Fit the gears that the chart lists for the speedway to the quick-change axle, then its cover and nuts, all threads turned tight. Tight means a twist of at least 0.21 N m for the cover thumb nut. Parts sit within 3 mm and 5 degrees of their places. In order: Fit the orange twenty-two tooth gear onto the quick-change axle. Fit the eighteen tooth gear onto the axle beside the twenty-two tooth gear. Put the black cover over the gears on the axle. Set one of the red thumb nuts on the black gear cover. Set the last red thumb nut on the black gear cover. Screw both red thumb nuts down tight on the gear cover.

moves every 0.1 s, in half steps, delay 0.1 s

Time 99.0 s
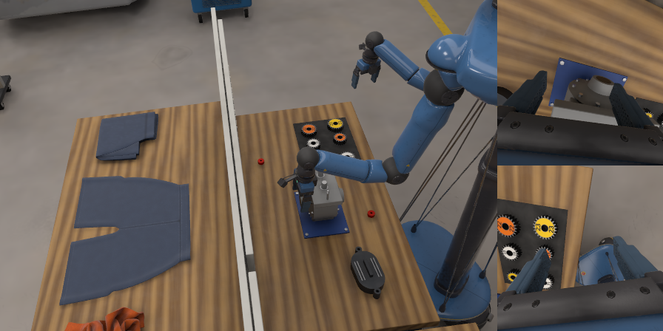C546 R606843699491599507591505542094e669812647 L523850539490599506479492597094e605816539

hold
R500494500 L500494500
R500480500e500482500 L500480500e500482500
R500464500e500464500 L500464500e500464500
R500454500e500456500 L502454499e500456500
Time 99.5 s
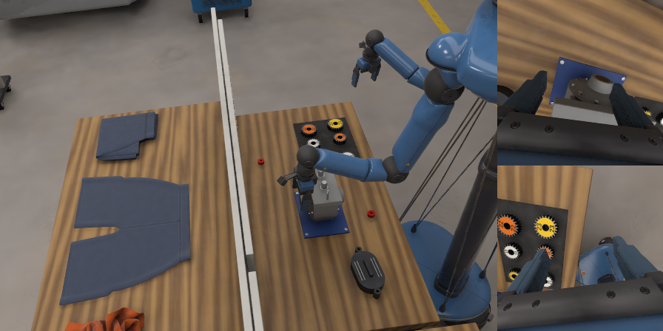C546 R606838699491599507591505542094e669808647 L522845539490599506479492597094e604813539

R502456499e500458500 L502456499e500458500
R502462499e502460499 L502462499e502460499
R500476500e504470498 L500478500e503470501
R500492500
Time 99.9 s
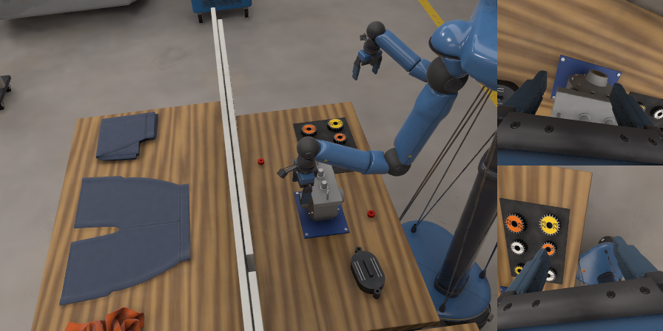C546 R606830699491599507591505542094e669801647 L523838539490599506479492597094e604806539

L500500500
hold
hold
hold
B500500502
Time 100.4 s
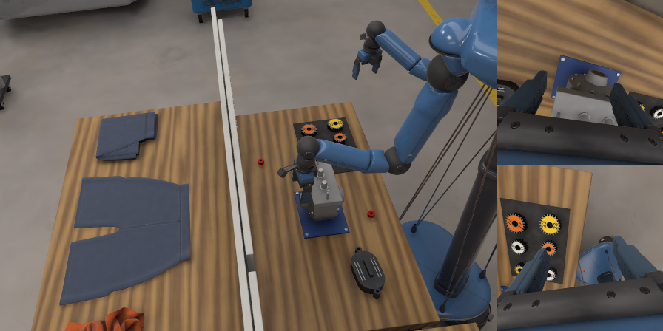C546 R606830699491599507591505542094e669799647 L523838539490599506479492597094e605804539

B500501509
B499501520
B499502532
B499502542
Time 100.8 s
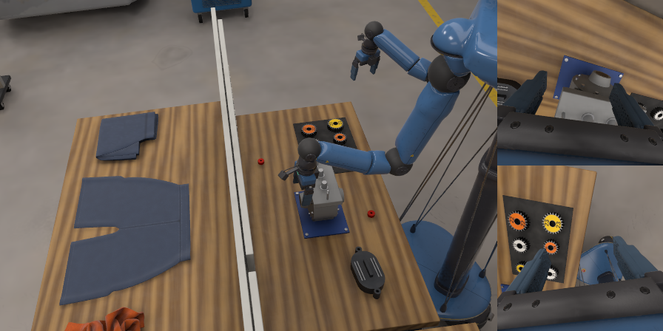C546 R603830697491599506589505545094e667799646 L524837535490599506476492597094e605804536

B499503551
B498504559
B498504565
B498504570
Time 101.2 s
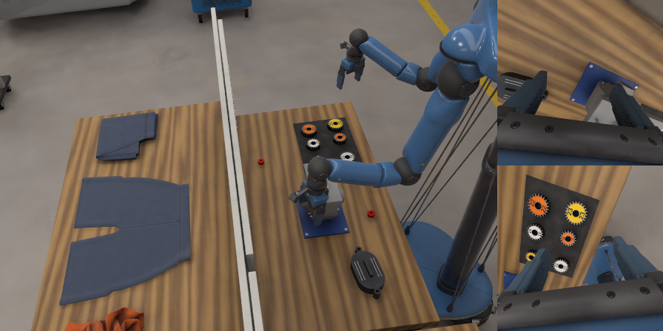C546 R583830682490599505581505558094e654799642 L530838510489599504461492592094e611804524

B498504574
B498504576
B498504577
B498504574
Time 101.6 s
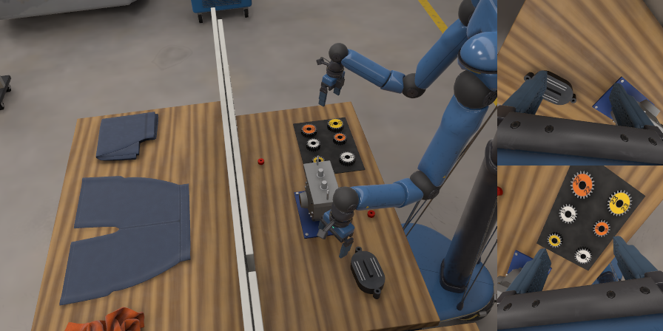C546 R560830655489599503566505575094e638799633 L547838476488599502442492581094e622804508

B498504571
B498504566
B498504560
B498503552
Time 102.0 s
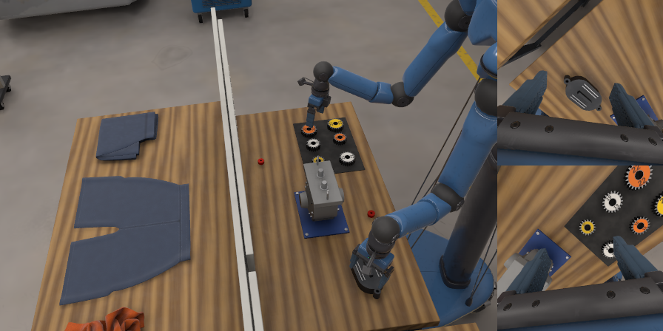C546 R543830625489599500548505588094e624799620 L570838447488599499425492566094e637804495

B499502543
B500502533
B500502522
B499501511
